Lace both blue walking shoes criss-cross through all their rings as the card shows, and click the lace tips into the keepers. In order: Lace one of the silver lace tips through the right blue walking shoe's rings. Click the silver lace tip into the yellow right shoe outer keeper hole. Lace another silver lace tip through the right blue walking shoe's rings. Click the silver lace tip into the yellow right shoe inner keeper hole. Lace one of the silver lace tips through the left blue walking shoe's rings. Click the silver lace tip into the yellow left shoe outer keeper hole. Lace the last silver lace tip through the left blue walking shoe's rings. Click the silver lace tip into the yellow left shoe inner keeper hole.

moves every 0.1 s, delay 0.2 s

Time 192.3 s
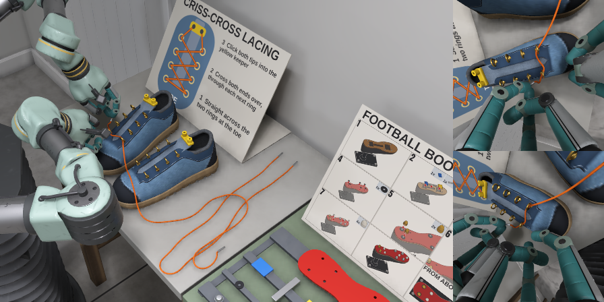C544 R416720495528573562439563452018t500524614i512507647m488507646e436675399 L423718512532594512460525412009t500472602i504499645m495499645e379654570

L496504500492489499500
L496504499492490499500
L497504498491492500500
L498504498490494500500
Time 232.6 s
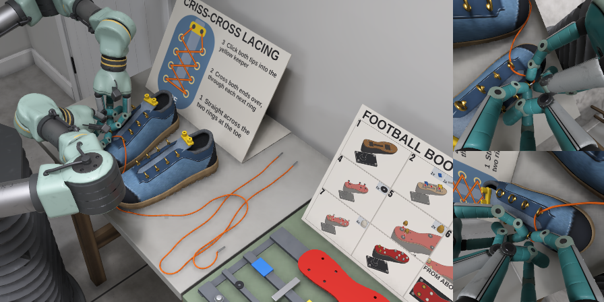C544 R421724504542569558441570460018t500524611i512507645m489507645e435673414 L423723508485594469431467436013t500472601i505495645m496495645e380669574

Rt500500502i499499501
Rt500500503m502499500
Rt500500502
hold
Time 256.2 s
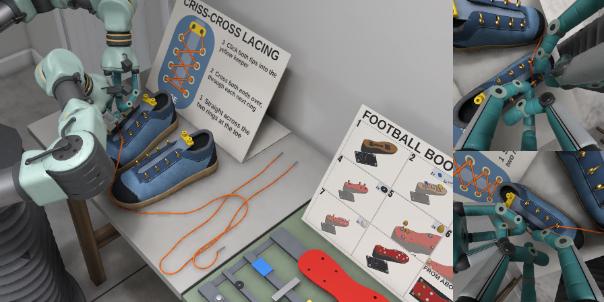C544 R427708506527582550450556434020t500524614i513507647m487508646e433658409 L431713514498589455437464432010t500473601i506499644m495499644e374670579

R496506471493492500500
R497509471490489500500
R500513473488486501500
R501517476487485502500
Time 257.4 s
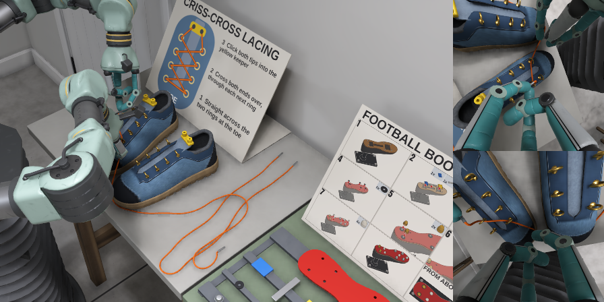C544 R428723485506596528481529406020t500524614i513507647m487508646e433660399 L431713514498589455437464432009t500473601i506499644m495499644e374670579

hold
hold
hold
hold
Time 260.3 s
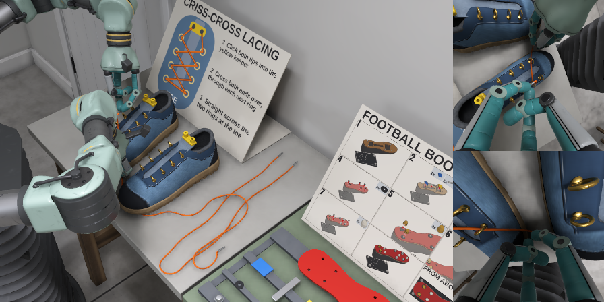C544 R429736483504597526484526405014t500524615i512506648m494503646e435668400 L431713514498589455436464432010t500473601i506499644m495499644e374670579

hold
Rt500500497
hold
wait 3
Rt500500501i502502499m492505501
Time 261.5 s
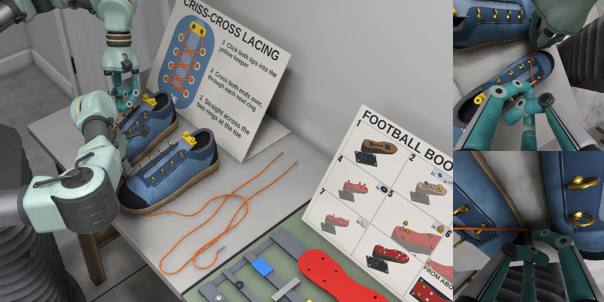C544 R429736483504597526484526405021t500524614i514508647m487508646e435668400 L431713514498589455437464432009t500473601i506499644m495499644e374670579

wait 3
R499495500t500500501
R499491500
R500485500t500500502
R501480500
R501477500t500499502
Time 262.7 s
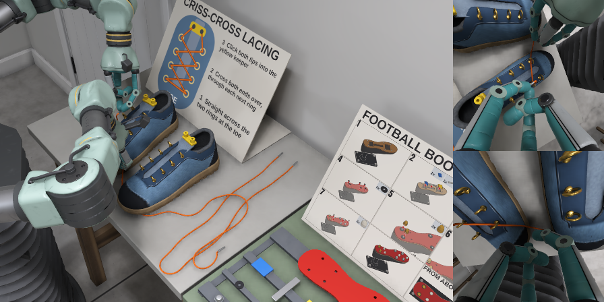C544 R430729484504597526484526405021t500524614i514508647m486508647e434663399 L431713514498589455436464432009t500473601i506499644m495499644e374670579

hold
hold
R499498499
hold
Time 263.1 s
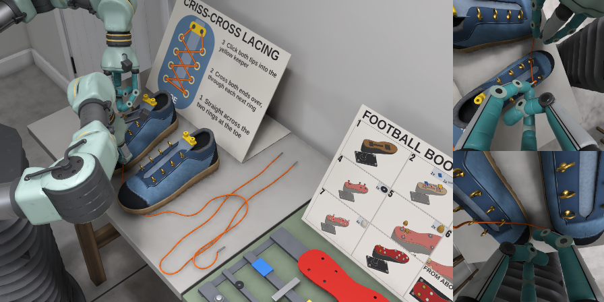C544 R430725484504597526484526405021t500523615i514508647m486508647e434661399 L431713514498589455437464432010t500473601i506499644m495499644e374670579

hold
L499498499
L500497499
L500495500
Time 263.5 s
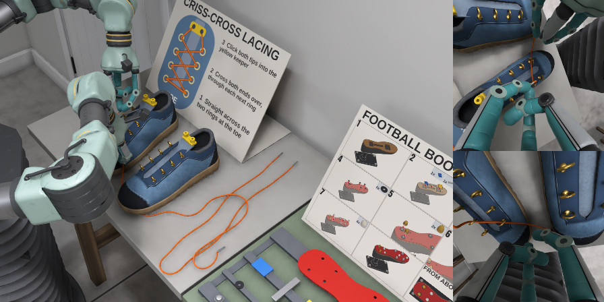C544 R430725484504597526484526405021t500524614i514508647m486508647e434661399 L431713514498589455437464432009t500473601i506499644m495499644e374670579

L500494500
L500493500
L500493499
L500493499
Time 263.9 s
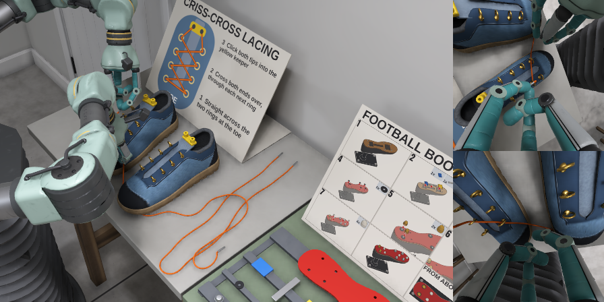C544 R430725484504597526484526405021t500523614i514508647m486508647e434661399 L431712514498589455437464432010t500473601i506499644m495499644e374669579

L500493499
L500494500
L499495500
hold
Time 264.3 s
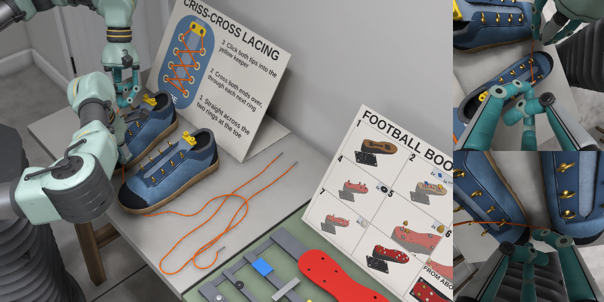C544 R430725484504597526484526405021t500523615i514508647m486508647e434661399 L431710514498589455436464432010t500473601i506499644m495499644e374668579

hold
L499498499
hold
hold
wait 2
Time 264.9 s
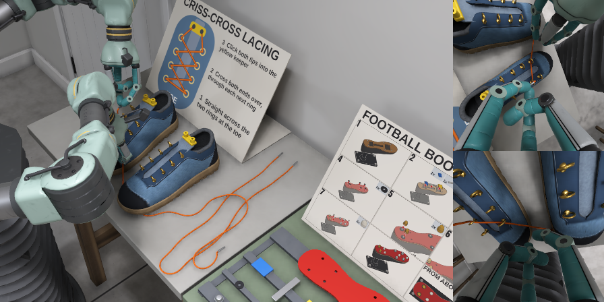C544 R430725484504597526484526405021t500524614i514508647m486508647e434661399 L431709514498589455436464432010t500473601i506499644m495499644e374668579

hold
hold
hold
hold
hold
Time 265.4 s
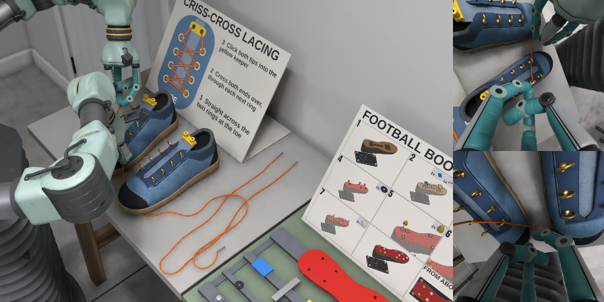C544 R430725484504597526484526405021t500523614i514508647m486508647e434661399 L431709514498589455436464432010t500473601i506499644m495499644e374668579

hold
R500502500499495500500
R501505501498490500500
R503508502496485500500
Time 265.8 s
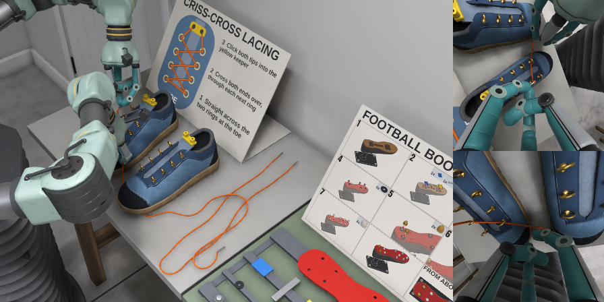C544 R430725484504597526484526405021t500523615i514508647m486508647e434661399 L431709514498589455436464432010t500473601i506499644m495499644e374668579

R504510503496481499500
R504511503495480499500
R503513503495480499500
R502513502496486500500
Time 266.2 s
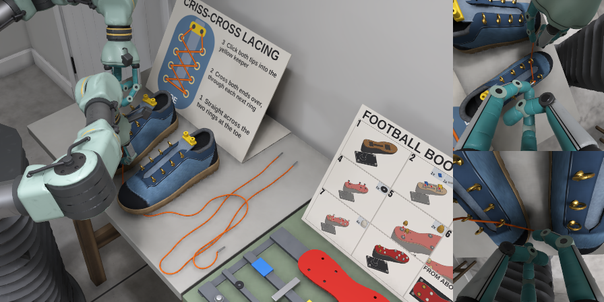C544 R431728485501597523498523403021t500524614i514508647m486508647e434661402 L431709514498589455436464432010t500473601i506499644m495499644e374668579

R500513501498491500500
R500513499
R500512499
R499510499
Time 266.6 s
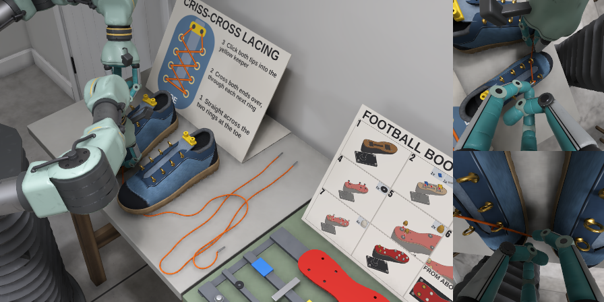C544 R432733486497598517517518403021t500523615i514508647m486508647e434663406 L431709514498589455436464432009t500473601i506499644m495499644e374668579

R499508499
R499507499
R499505499
R499503499
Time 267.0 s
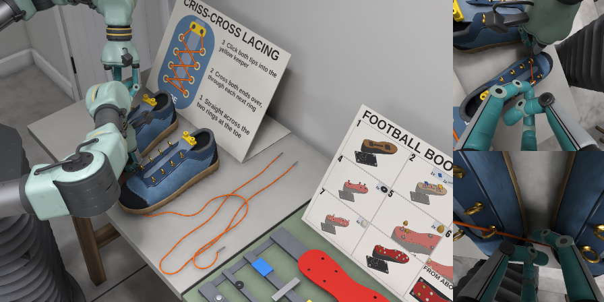C544 R432737486497598518517518403021t500524614i514508647m486508647e435665406 L431709514498589455436464432010t500473601i506499644m495499644e374668579

hold
hold
hold
hold
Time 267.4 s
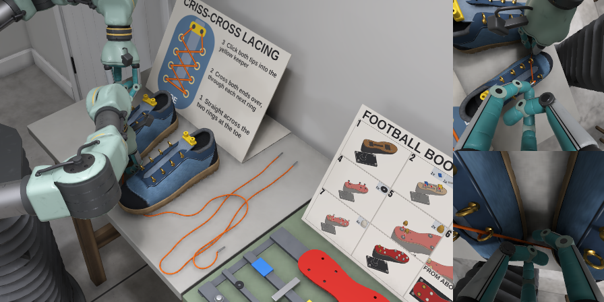C544 R432738486497598518517518403021t500523614i514508647m486508647e435667406 L431709514498589455436464432010t500473601i506499644m495499644e374668579

hold
Ri492495499m508495499
hold
Rm507496499
hold
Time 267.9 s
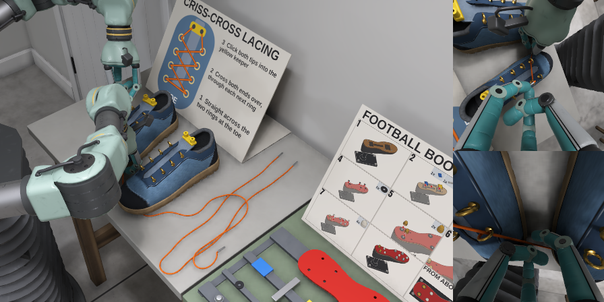C544 R432738486497598518517518403016t500523615i510506647m490506646e435667406 L431709514498589455436464432010t500473601i506499644m495499644e374668579

Ri498499499
hold
Rt500501497
hold
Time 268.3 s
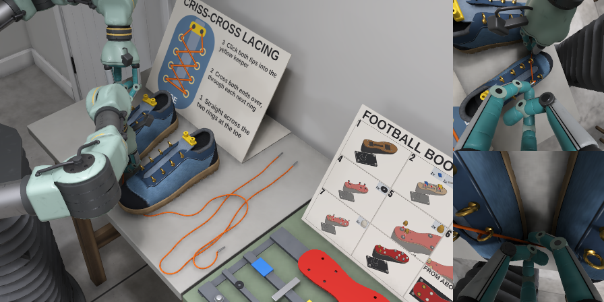C544 R432738486497598518517518403010t500523615i507504646m493504646e435667406 L431709514498589455436464432010t500473601i506499644m495499644e374668579

hold
Rt500500499
hold
Rt500500501
hold
Rt500500502
Rt500500501
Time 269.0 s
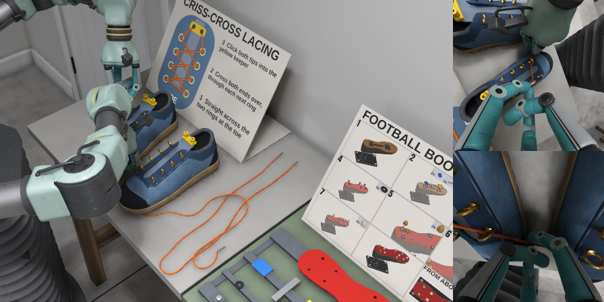C544 R432738486497598518517518403011t500524612i507503646m493503646e435667406 L431709514498589455436464432010t500473601i506499644m495499644e374668579

Rt500500498
hold
hold
hold
hold
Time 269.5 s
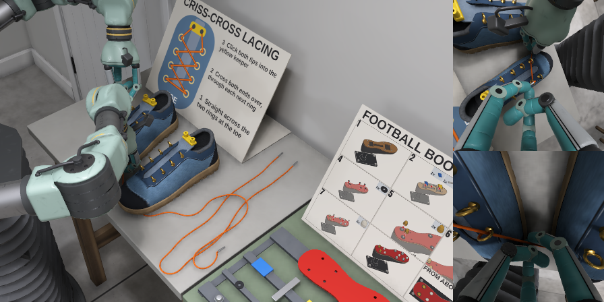C544 R432738486497598518517518403011t500524611i507503646m493503646e435667406 L431709514498589455436464432009t500473601i506499644m495499644e374668579

Rt500500501 L499500499
L499503498
R499498497500499500500t500500502 L498506498
R497498494500498500500t500500502 L498508497
R495497491500496500500 L498507497
R494497488500494500500t500500498 L498505497
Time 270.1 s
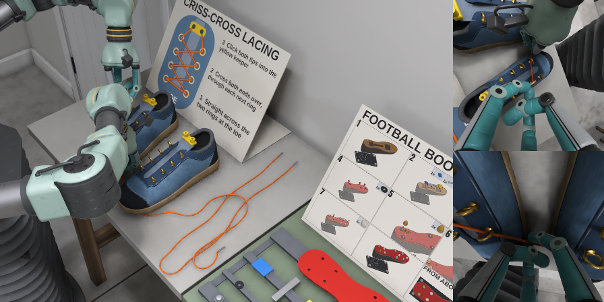C544 R432738486497598518517518403011t500524612i507503646m493503646e435667406 L431710514498589455436464432010t500473601i506499644m495499644e374668579

R493497487500494500500 L498503498
R492498486
R492498486499497500500
R493498486499499500500
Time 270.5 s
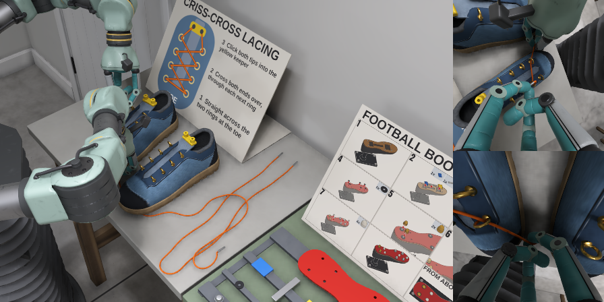C544 R430737483496598517523518404011t500524611i507503646m493503646e435666403 L431713514498589455436464432009t500473601i506499644m495499644e374670579

R493498486500502500500t500500501
R493498486500505500500
R493498485500508500500t500500502
R493499485500510500500
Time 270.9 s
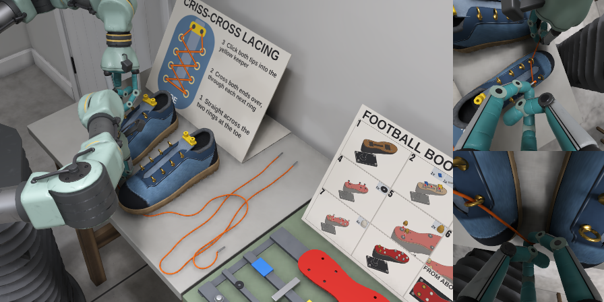C544 R428737478496599517524517405011t500524611i507503646m493503646e435665400 L431713514498589455436464432010t500473601i506499644m495499644e374670579

R493499485500511500500e499499487
R494500485500511500500t500500498e499499487
R495500485500510500500e499500487
R495500485500509500500e499500487
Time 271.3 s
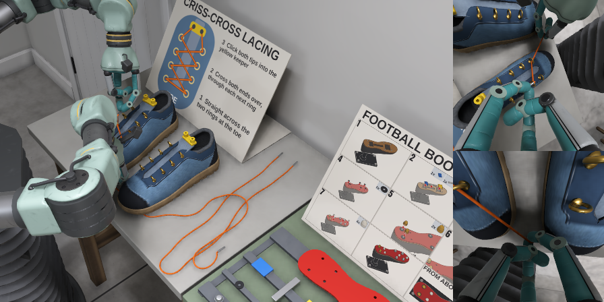C544 R426737474498598517515517403010t500524613i508502646m493503646e434665395 L431713514498589455437464432010t500473601i506499644m495499644e374670579

R496500485500509500500
R497501485500508500500
R498501484500507500500t500500501
R500501484500505500500 Lt500500499i495500498m503500498
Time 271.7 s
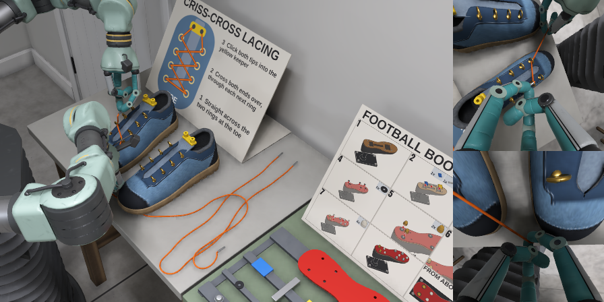C544 R424737469500598517504517402010t500524611i507502646m493503646e434664391 L431713514498589455436464432010t500473601i506499644m496499644e374670579

R501501484t500500502 Li492500498m505500498
R502501485500502500500 Lt500499500i489500496m507500496
R503501485500502500500 Lt500499502i486500495m510501495
R503500485t500500498 Li485501492m513502492
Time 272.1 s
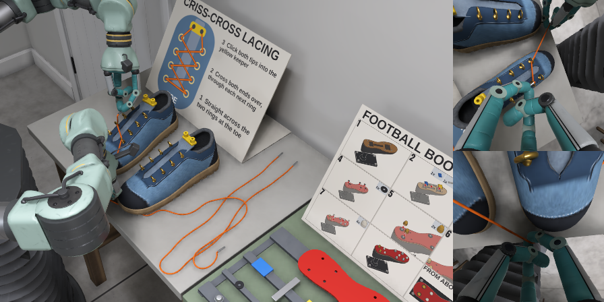C544 R424738465501598517497517402010t500524612i507502646m493503646e433665386 L431713514498589455436464432010t500472600i506499644m495498644e374670579

R502500487 Lt500500502i484502490m516504490
R502500490500501500500
hold
R500499497 Lt500501497i498501497m505501497
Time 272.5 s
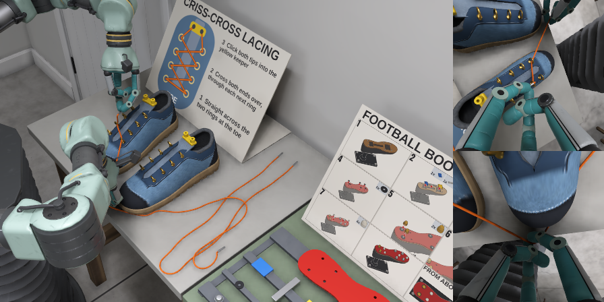C544 R425739459501598517495517402010t500524611i507502646m493503646e432666381 L431713514498589455436464432010t500472602i504498645m494498645e374670579

Li497501496m509502496
Rt500500501 Lt500500499m512503494
Rt500500502 Li493501494m514503492
Rt500500502 Li489501493m515503491
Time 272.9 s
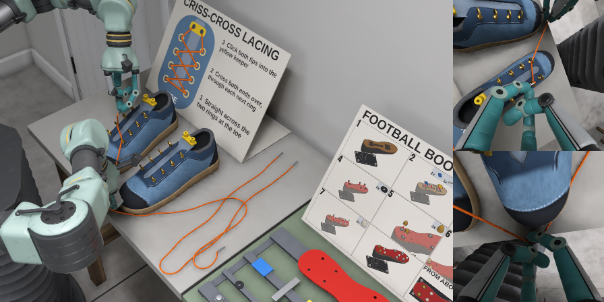C544 R426739458501598517495517402010t500524611i507502646m493503646e432666380 L431713514498589455437464432010t500472600i505498644m495498644e374670579

Lt500500501i485501492m515503490
Rt500500498
hold
hold
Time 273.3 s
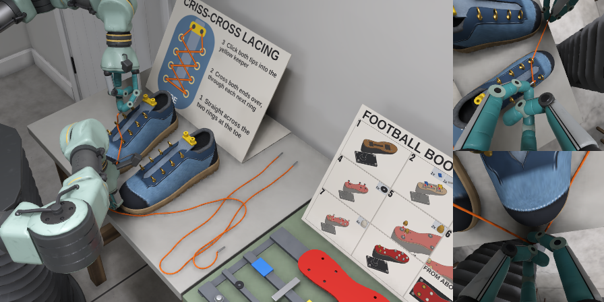C544 R426739458501598517495517402010t500524613i507503646m493503646e432666380 L431713514498589455437464432010t500472601i507499643m497499643e374670579

R501499498
R503498496500499500500
R506496493500498500500t500500501
R509494490500497500500
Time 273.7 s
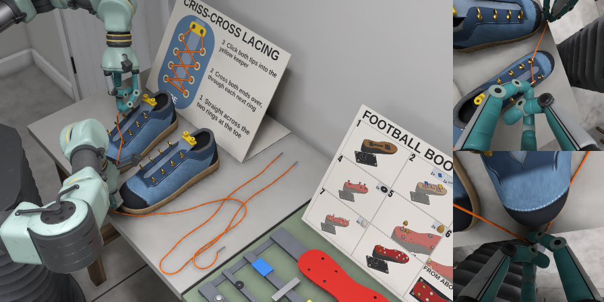C544 R426739458501598517495517402010t500524611i507503646m493503646e432666380 L431713514498589455437464432010t500472602i507499643m497499644e374670579

R512493488500496500500t500500502
R514492488500495500500
R515491489500493500500
R516489491500492500500t500500498
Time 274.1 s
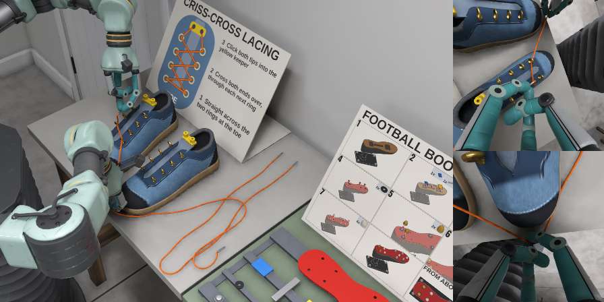C544 R428738456500598517497517402010t500524612i507503646m493503646e431665376 L431713514498589455436464432010t500472602i507499643m497499644e374670579

R517488492500490500500
R518487493500489500500
R519485494500489500500
R519483496500489500500
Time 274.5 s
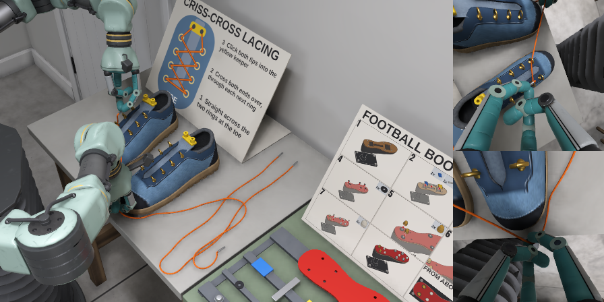C544 R434735452499598517506517402010t500524611i507503646m493503646e429663373 L431713514498589455437464432010t500472602i507499643m497499644e374670579

R519481498500488499500
R519479501500488500500t500500501
R518476503500488500500t500500502
R518474505500489500500t500500502
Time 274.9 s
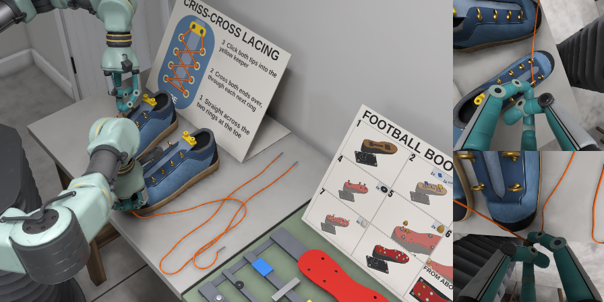C544 R441730451496598517519517403010t500524611i507503646m493503646e428661372 L431713514498589455437464432010t500472602i507499643m497499644e374670579

R516472506500489500500
R516471508500489499500t500500498
R516471510500488499500
R517473512500487500500
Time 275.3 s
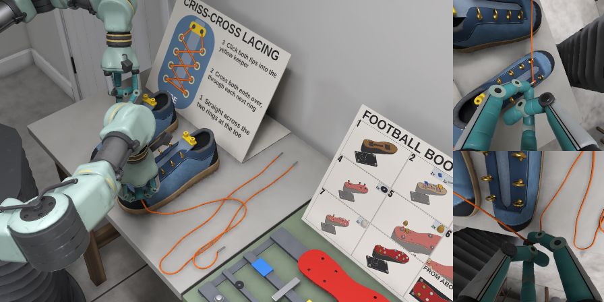C544 R447722452494598516531517407010t500524613i507503646m493503646e428657376 L431713514498589455437464432010t500472602i507499643m497499644e374670579

R519476515500485500500
R520480517500484500500
R521487517500484500500t500500501
R520495515500485499500
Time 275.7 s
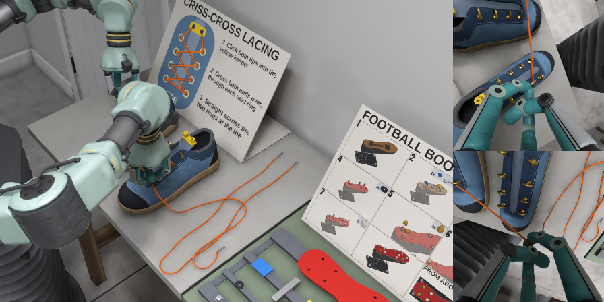C544 R452714455492599515543517411010t500524611i507503646m493503646e429652382 L431713514498589455436464432010t500472602i507499643m497499644e374670579

R517505509500488500500t500500502
R513514503500492499500t500499502
R510521498500495500500
R508524495t500500498
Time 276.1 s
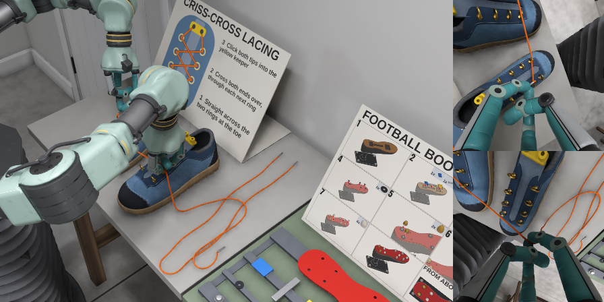C544 R460711461489599513560517422010t500524612i507503646m493503646e430651392 L431713514498589455437464432010t500472602i507499643m497499644e374670579

R505523495t500500497
R504521495
R502519496
R501518496
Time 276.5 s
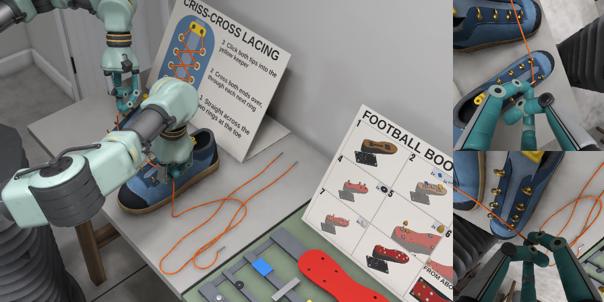C544 R463718460488598513563517424010t500524611i507503646m493503646e432656393 L431713514498589455436464432010t500472602i507499643m497499644e374670579

R501516497t500500501
R501514497
R500511498t500500502
R500508498t500500502
